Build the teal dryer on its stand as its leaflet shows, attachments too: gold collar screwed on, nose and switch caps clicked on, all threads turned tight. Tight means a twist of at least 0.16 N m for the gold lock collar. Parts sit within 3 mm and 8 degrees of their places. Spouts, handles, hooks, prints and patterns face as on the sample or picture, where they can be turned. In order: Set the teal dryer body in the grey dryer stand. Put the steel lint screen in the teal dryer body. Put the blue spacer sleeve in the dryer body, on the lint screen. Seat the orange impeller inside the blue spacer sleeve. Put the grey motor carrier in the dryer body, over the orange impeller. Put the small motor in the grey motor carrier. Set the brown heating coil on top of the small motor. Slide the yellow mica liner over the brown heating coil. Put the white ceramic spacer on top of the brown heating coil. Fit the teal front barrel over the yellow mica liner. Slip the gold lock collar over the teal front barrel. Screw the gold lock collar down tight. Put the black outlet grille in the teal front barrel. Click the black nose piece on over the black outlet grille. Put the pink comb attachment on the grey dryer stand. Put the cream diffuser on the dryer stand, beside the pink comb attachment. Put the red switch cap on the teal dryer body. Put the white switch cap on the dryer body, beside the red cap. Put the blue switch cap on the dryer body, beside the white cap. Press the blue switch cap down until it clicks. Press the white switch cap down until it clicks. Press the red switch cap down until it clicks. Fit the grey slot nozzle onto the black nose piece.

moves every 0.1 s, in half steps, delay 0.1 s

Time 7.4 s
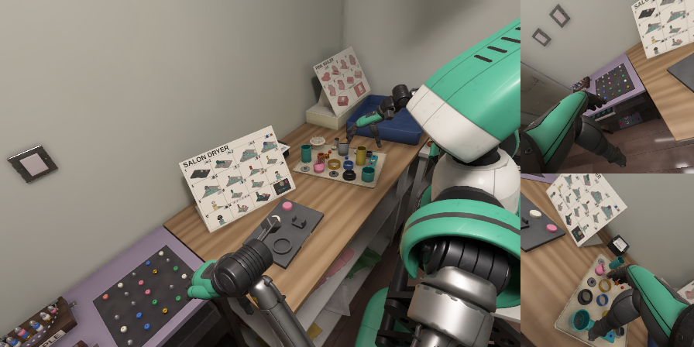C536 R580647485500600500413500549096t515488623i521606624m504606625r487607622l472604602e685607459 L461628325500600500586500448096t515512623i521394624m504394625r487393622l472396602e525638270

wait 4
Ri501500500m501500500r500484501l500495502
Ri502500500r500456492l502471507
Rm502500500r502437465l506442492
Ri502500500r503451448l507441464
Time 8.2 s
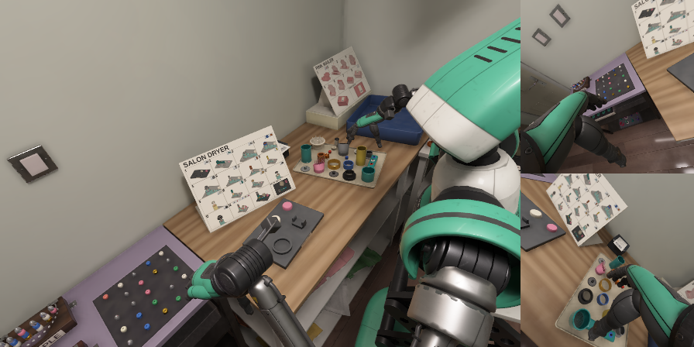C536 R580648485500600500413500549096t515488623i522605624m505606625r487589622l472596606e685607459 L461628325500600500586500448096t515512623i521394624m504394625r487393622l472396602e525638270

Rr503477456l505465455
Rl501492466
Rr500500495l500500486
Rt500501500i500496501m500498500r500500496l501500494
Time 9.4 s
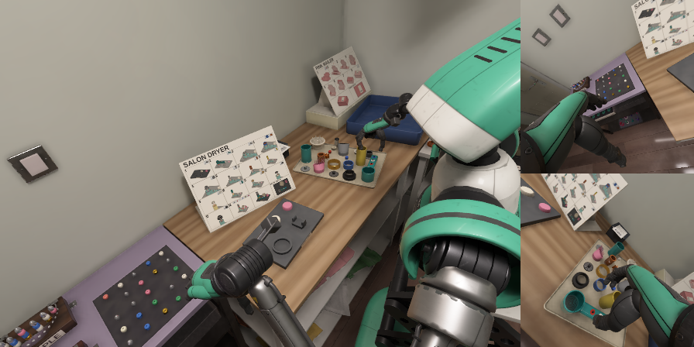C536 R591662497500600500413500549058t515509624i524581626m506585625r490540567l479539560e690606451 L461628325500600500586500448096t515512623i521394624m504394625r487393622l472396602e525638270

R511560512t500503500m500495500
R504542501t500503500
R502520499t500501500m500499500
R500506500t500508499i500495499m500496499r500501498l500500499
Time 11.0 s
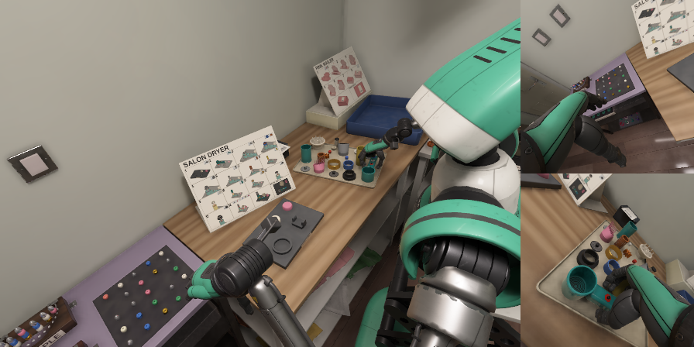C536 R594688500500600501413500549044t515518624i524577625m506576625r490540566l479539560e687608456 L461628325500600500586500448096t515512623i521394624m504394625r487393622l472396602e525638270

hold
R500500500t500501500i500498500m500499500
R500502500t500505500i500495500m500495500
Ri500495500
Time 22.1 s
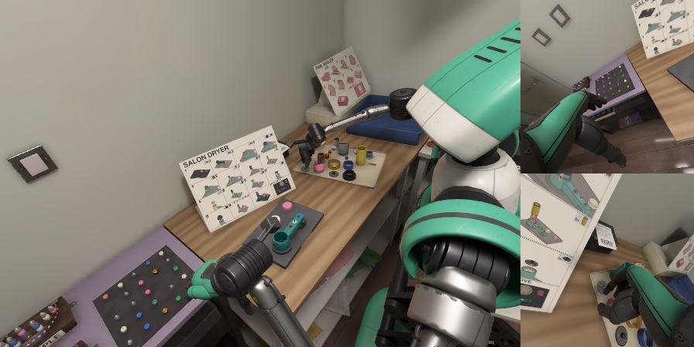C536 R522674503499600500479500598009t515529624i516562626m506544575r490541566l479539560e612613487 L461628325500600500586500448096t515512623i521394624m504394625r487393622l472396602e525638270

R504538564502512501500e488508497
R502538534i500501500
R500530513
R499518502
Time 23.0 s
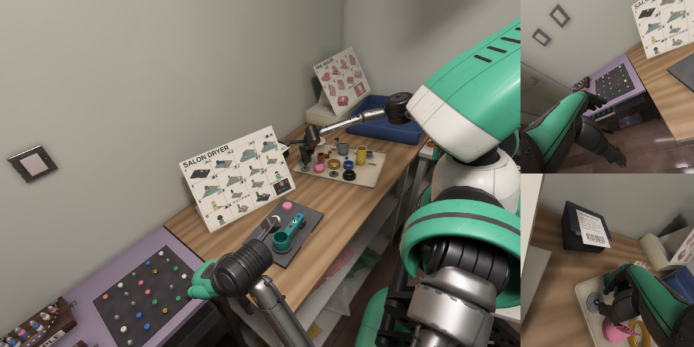C536 R523684518499600500489500599007t515531624i515563626m506543574r490541566l479539560e610616486 L461628325500600500586500448096t515512623i521394624m504394625r487393622l472396602e525638270

R502526499
R501530498
R500524500
R500512500
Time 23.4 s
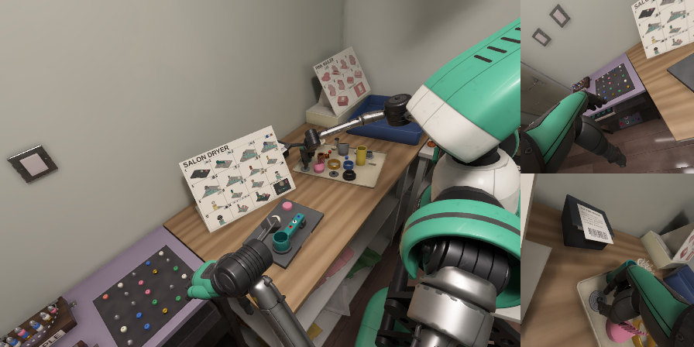C536 R523689518499600500490500599007t515531624i515563626m506543574r490541566l479539560e609619485 L461628325500600500586500448096t515512623i521394624m504394625r487393622l472396602e525638270

hold
hold
R501502498t499502500i500496500
Rt500504500i501494500
R500502500t500504500
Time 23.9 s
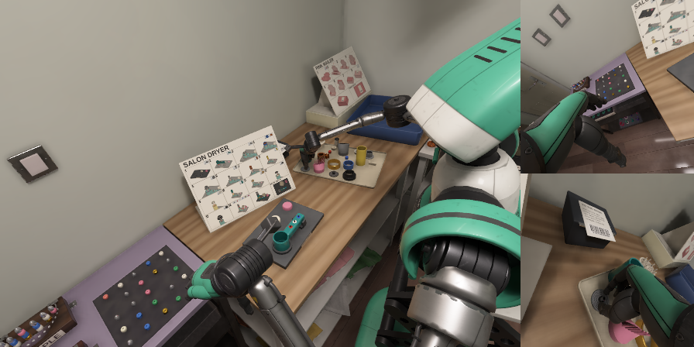C536 R523690518499600500490500599006t515531624i515561626m506543574r490541566l479539560e609619485 L461628325500600500586500448096t515512623i521394624m504394625r487393622l472396602e525638270

Rt500504500i501494500
Rt500504500i501494500
Rt500504500i501494499
Rt500501499i500496498
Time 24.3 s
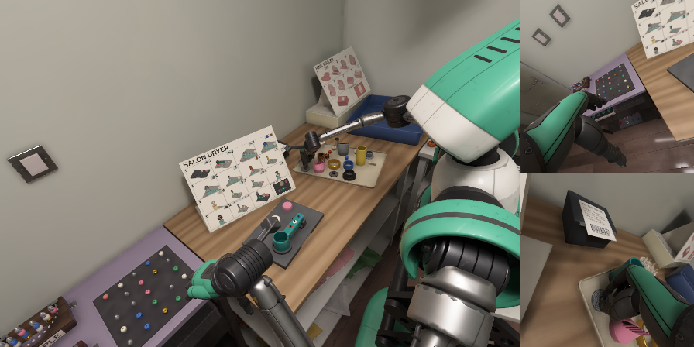C536 R523690518499600500490500599000t515535624i516556626m506543574r490541566l479539560e609619485 L461628325500600500586500448096t515512623i521394624m504394625r487393622l472396602e525638270

Rt501506498i501493497m500500497r500500498l500500498
Ri501494498r500500497l501500497
Rt501507498m500500497
Rm500500497r500500497l501500497
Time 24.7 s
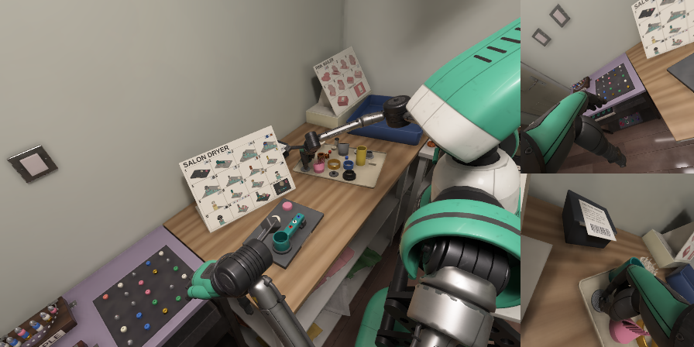C536 R523691518499600500490500599000t515535624i517554626m506544572r490541564l479539558e609619485 L461628325500600500586500448096t515512623i521394624m504394625r487393622l472396602e525638270

hold
R500498500m500500497r499500497l500500498
R500488500
R499474498m500500497r500501498l500501499
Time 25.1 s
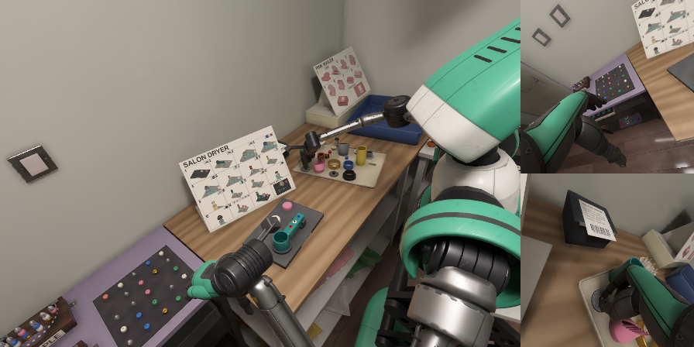C536 R523690518499600500490500599000t515536624i517554626m506544569r490540561l479539555e609619485 L461628325500600500586500448096t515512623i521394624m504394625r487393622l472396602e525638270

R496460486500498500500
R492454471500496500500
R485454445500492500500l500501499e499480502
R477460422500486500500e489480501
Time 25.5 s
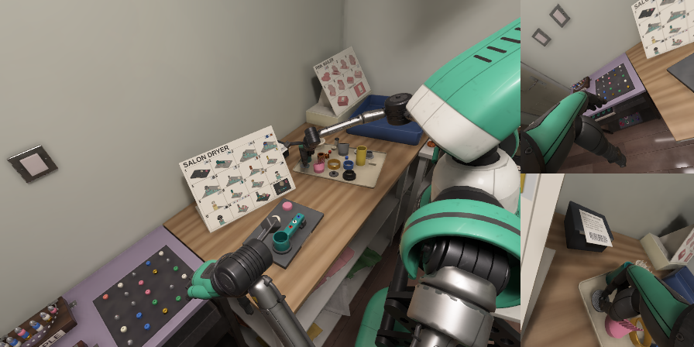C536 R522683514499600500488500599000t515536624i517554626m506544566r490541560l479540554e610617486 L461628325500600500586500448096t515512623i521394624m504394625r487393622l472396602e525638270

R473466409500484500500
R471474402498484499500
R469478401498482499500
R471484402500482500500e464494489
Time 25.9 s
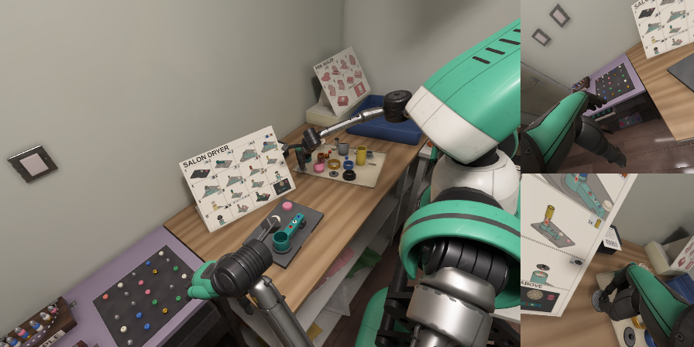C536 R516676496499600500477499597000t515536624i517555626m506544566r490541559l479541554e607614486 L461628325500600500586500448096t515512623i521394624m504394625r487393622l472396602e525638270

R471486400500482500500e458492486
R469484399500484500500
R469484399498484499500
R471486400498482499500
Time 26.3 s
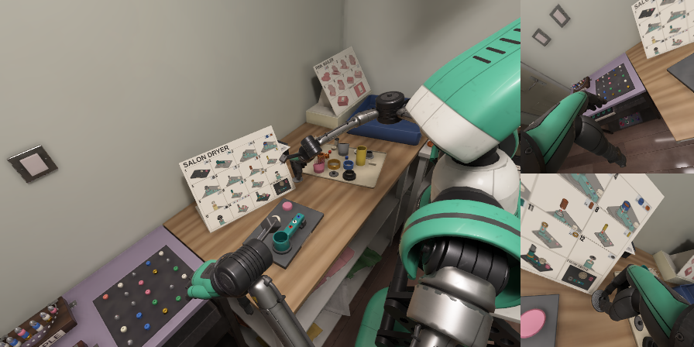C536 R509672471499600501464499593000t515536624i517555626m506544566r490541559l479541554e595613482 L461628325500600500586500448096t515512623i521394624m504394625r487393622l472396602e525638270

R471486402500482500500e448494472
R469484401500484500500e444492469
R469484399498484499500e444494465
R471484400498482499500
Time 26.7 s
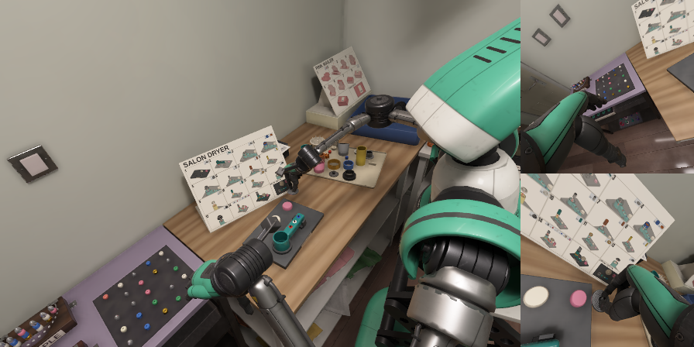C536 R503669452499600500453499588000t515536624i517555626m506544566r490541559l479541554e587612477 L461628325500600500586500448096t515512623i521394624m504394625r487393622l472396602e525638270

R469482401500482500500
R471486402500484500500
R471488400500484500500e447496447
R471492400499484502500e450494444
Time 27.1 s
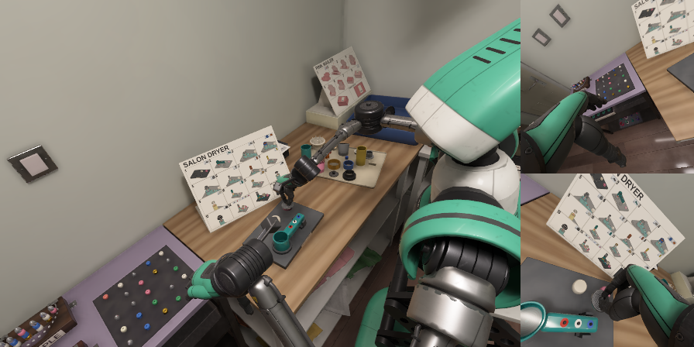C536 R496666431500600500442500582000t515536624i517554626m506544566r490541559l479541554e575613468 L461628325500600500586500448096t515512623i521394624m504394625r487393622l472396602e525638270

R470498404499484502500e454498443
R474508411500484500500e459506442
R480522434500488500500e470512454
R488530457
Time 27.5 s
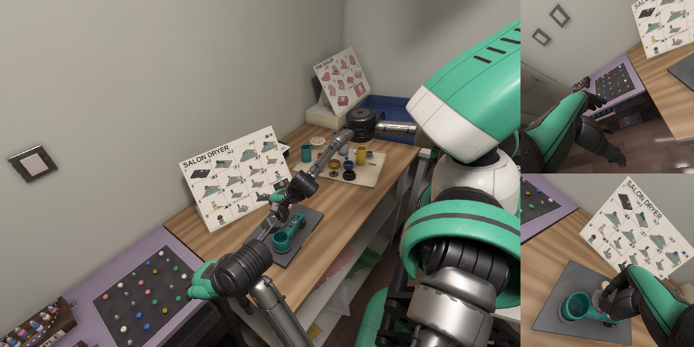C536 R490666410500600500433500574000t515536624i517555626m506544566r490541559l479541554e564612455 L461628325500600500586500448096t515512623i521394624m504394625r487393622l472396602e525638270

R495530480
R500524494
R500514500
hold
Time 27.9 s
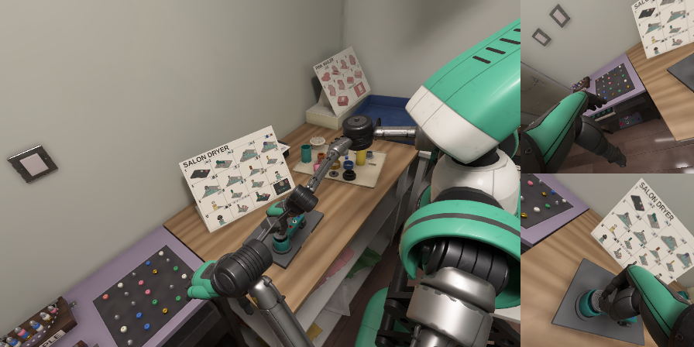C536 R488673404500600500431500573000t515536624i517554626m506544566r490541559l479541554e562616450 L461628325500600500586500448096t515512623i521394624m504394625r487393622l472396602e525638270

R500500500
hold
hold
R502504501499500502500
R502506501
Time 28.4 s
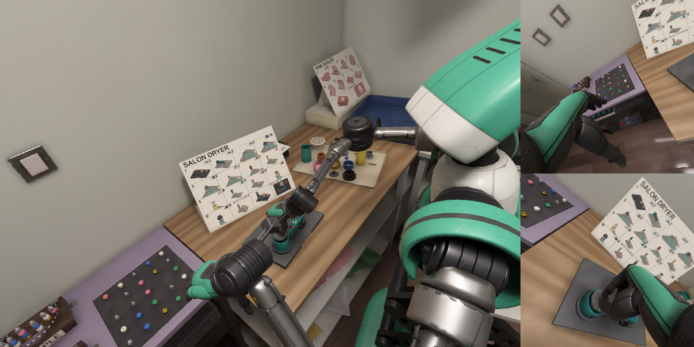C536 R488673404499600500431499573000t515536624i517554626m506544566r490541559l479541554e562616450 L461628325500600500586500448096t515512623i521394624m504394625r487393622l472396602e525638270

R501508502501500502500
R499508502
R500508500
R501508498
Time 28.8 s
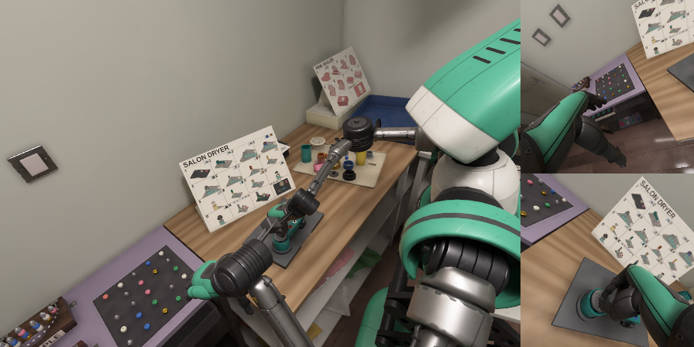C536 R488675404498600501431498573000t515536624i517554626m506544566r490541559l479541554e562617451 L461628325500600500586500448096t515512623i521394624m504394625r487393622l472396602e525638270

R500508500
R500508500
R500508500t502506499i500493498
R500508500
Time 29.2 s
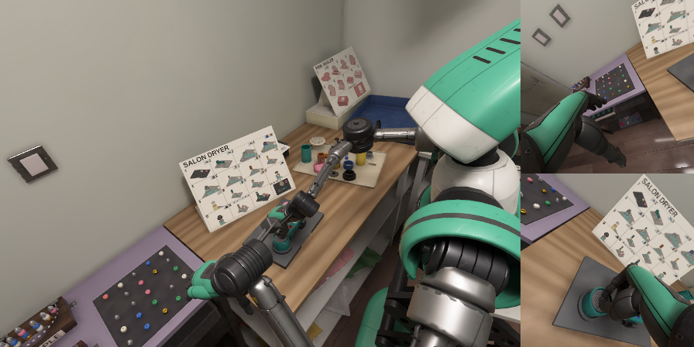C536 R488677404498600501431498573000t515536624i517555626m506544566r490541559l479541554e562618450 L461628325500600500586500448096t515512623i521394624m504394625r487393622l472396602e525638270

hold
hold
hold
R502500501t500503499i500497499
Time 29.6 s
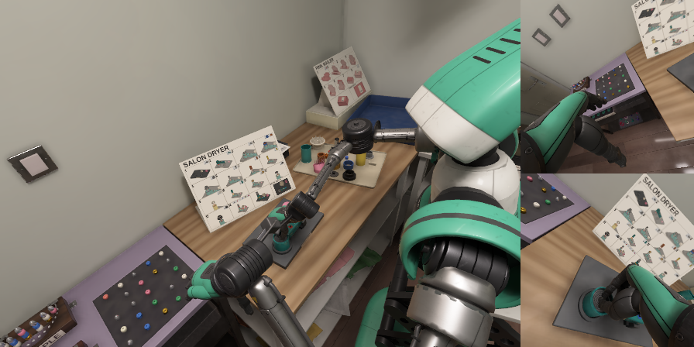C536 R488678404498600501431498573000t516535625i516554626m506544566r490541559l479541554e562618450 L461628325500600500586500448096t515512623i521394624m504394625r487393622l472396602e525638270

R502502501t499500500i500499500
Rt500499500i500501500
Rt500498500i500501500
R500496500t501498500i500502500
R500490500t501497500i500503500
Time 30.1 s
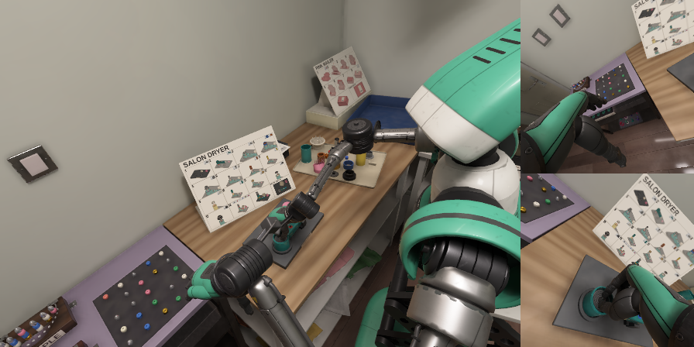C536 R488678404498600501431498573001t516534625i516556626m506544566r490541559l479541554e562619450 L461628325500600500586500448096t515512623i521394624m504394625r487393622l472396602e525638270

R500482500t500495500i499508499m500500502r500500502l500500502
R500474500t499497500i499507499r500499504l500499504
R500472500t499499500m500500502r500499505e499482502
R500476500t499501500m500500502r500499504l501498503
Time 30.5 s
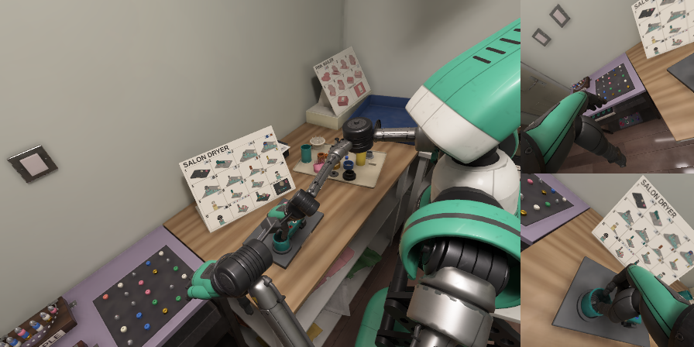C536 R488675404498600501431498573008t516530625i516561625m506544568r491541561l478540555e562617450 L461628325500600500586500448096t515512623i521394624m504394625r487393622l472396602e525638270

Ri499500500m500500502l500499502
R502496501i500499500m500500502r499500502
Rm500500502l500500501
Rm500500502
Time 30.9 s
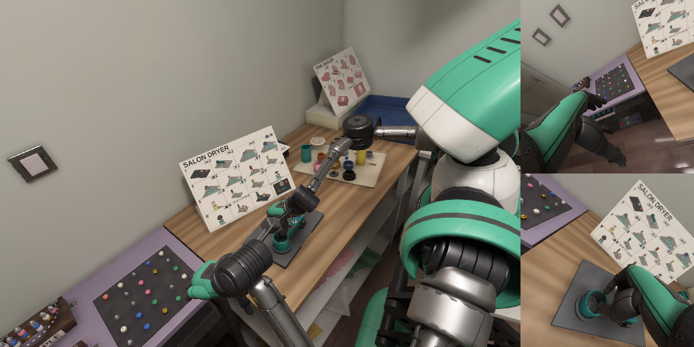C536 R488672404498600501431498573007t515530625i515563625m506543571r490540566l478539559e562615451 L461628325500600500586500448096t515512623i521394624m504394625r487393622l472396602e525638270

Ri500501500m500499503
Rt500496501i500507502m500499507
Rt499483502i501520502m499505524
Rt500468501i503532501m498527544
Rt500463497i506534497m498554545
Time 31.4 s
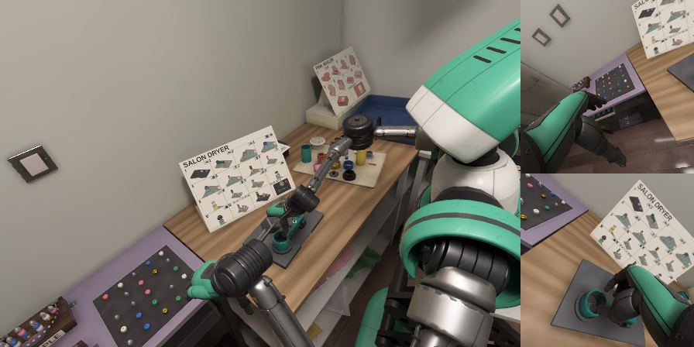C536 R488672404498600501431498573023t515521626i516575628m506544587r490540566l479539559e562615451 L461628325500600500586500448096t515512623i521394624m504394625r487393622l472396602e525638270

Rt501472496i506524496m499553529
Ri506511497m502540509
Rm502519500
hold
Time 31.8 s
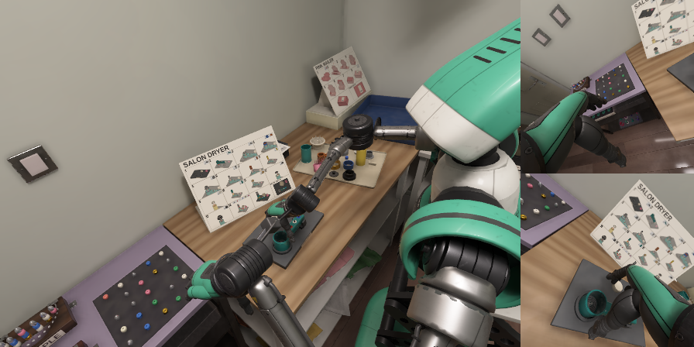C536 R488672404498600501431498573096t515488623i523602626m505604626r490540566l479539559e562615451 L461628325500600500586500448096t515512623i521394624m504394625r487393622l472396602e525638270

Rm501503500
Rt500502501i500499500m500496500
R503496511500494500500t500508501i500493500m500490500
R509494526500488500500t500511501i500491500m500488500
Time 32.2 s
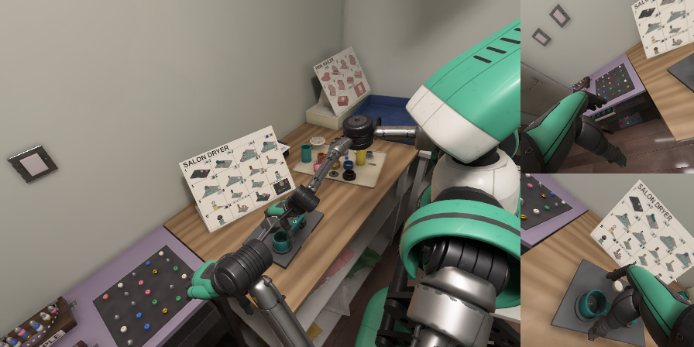C536 R488671405498600501430498571096t515489623i523599626m506602625r490540566l479539559e563615452 L461628325500600500586500448096t515512623i521394624m504394625r487393622l472396602e525638270

R519494549500480500500t500514501i500493499m500488500
R526496568500472500500i500492499m500488500
R530496582500468500500i500490500m500488500e571486584
R532498589498464499500t499503498i500496500m500495500e582484582
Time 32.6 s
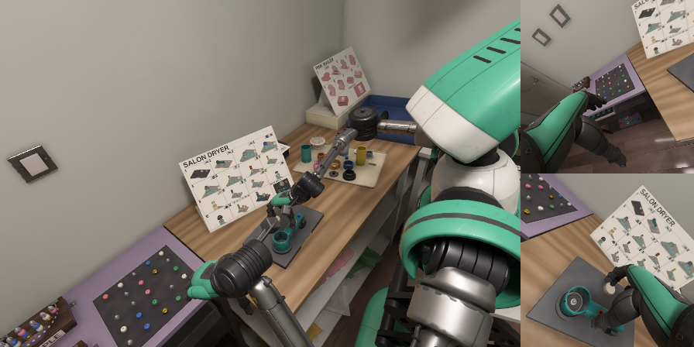C536 R492671416498600501420498559070t516504626i523589625m506589625r490540566l479539559e570614462 L461628325500600501586500448096t515512623i521394624m504394625r487393622l472396602e525638270

R534498589498462499500t499507499i500495500m500496500e590488577
R534498589501464498500t500502500i500499500e593492567
R534496591500464500500t500505501i500495500m500495500r500500498l500501498e592492554
R534498589500464500500t500503500i500498500m500499500r501500500l501500500e591494544
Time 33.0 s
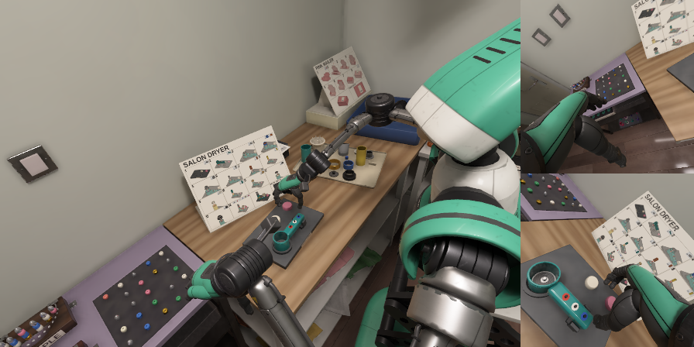C536 R500670438498600500405498532060t515508625i523583626m506582625r490540566l478539559e594611481 L461628325500600501586500448096t515512623i521394624m504394625r487393622l472396602e525638270

R537498588500462500500t500504500i500499500m500499500e590494535
R539498587500462500500t500499499m500501500r500500501l500500501e586494527
R544500586501464498500t500500499e582496520
R547500582501464498500e577496514
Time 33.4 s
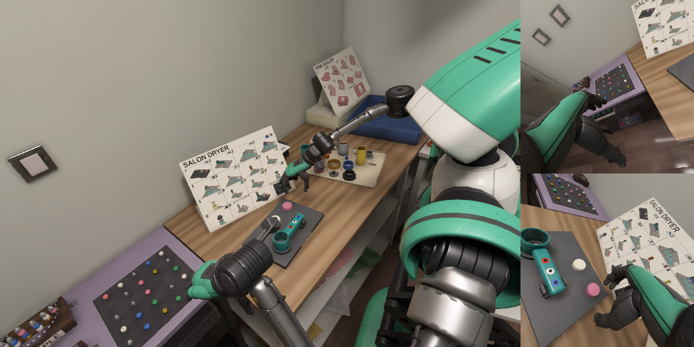C536 R509670457499600500400499505057t515510624i523582626m506582625r490540566l479539559e613610487 L461628325500600501586500448096t515512623i521394624m504394625r487393622l472396602e525638270

R552500580500462500500t500501500
R557502577500462500500
R559498576500462500500
R565500571501462498500
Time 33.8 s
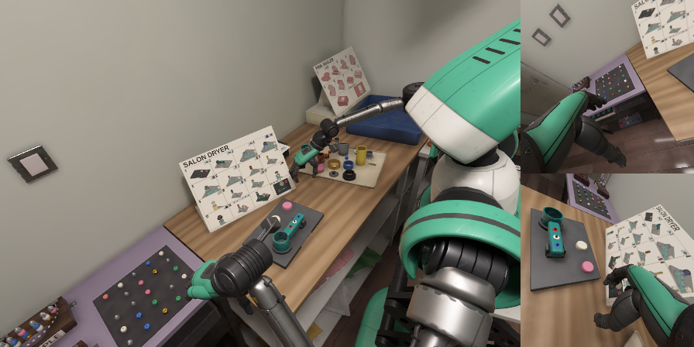C536 R521670474498600499403498477056t515511624i523582626m506582625r490540566l478539559e628610488 L461628325500600501586500448096t515512623i521394624m504394625r487393622l472396602e525638270

R568500568501462498500
R569502564500462500500
R572502561500462500500
R575502557501462498500
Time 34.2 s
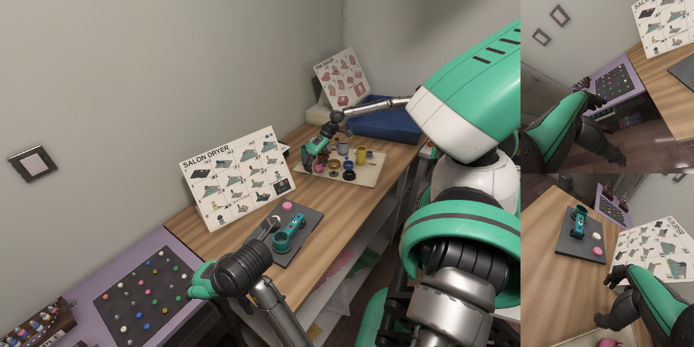C536 R536670488499600499413499451056t515511624i523582626m506582625r490540566l478539559e638612487 L461628325500600500586500448096t515512623i521394624m504394625r487393622l472396602e525638270

R578502554501462498500
R578502552500462500500
R580506553500462500500e520494495
R578510552501462498500e509494498
